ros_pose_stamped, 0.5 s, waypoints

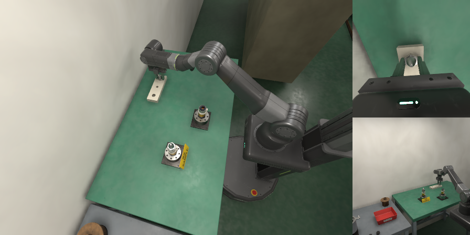R 754 -258 889, 0 0 -100, -100 -1 0, 33. Base. Camera 416 417 1683, 17 -45 -88, -96 -26 -6
pose: {position: {x: 0.7543, y: -0.2584, z: 0.8888}, orientation: {x: -0.709, y: 0.705, z: -0.002, w: 0.000}}
gripper: {position: 0.0331}
base: {forward: 0.0000, left: 0.0000, turn_left: 0.000}

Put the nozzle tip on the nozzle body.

pose: {position: {x: 0.7531, y: -0.2577, z: 0.9148}, orientation: {x: -0.712, y: 0.702, z: -0.009, w: 0.004}}
gripper: {position: 0.0231}
base: {forward: -0.0001, left: 0.0001, turn_left: 0.000}
